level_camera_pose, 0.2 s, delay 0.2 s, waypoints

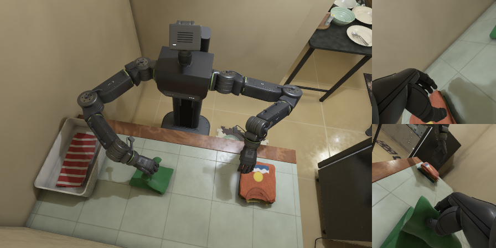R -134 938 259, 17 98 -6, 94 -18 -30, 1, tips 16 36 103, 19 52 107, 3 48 106, -11 41 103, -23 41 92. L 263 887 263, -2 100 -8, 22 8 97, 40, tips 13 -13 105, 18 -66 105, 3 -66 105, -10 -66 102, -23 -68 92. Base. Camera 1909, 2 89 46, 100 -2 0
R466734315517598494594482470001t500500500i500500500m500500500r500500500l500500500 L566722316498600492522508597040t500500500i500500500m500500500r500500500l500500500 B500500500

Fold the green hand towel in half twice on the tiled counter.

R465736315518598494593481470000t502530482i497475488m501488494 Li500500501m500499500l500499500
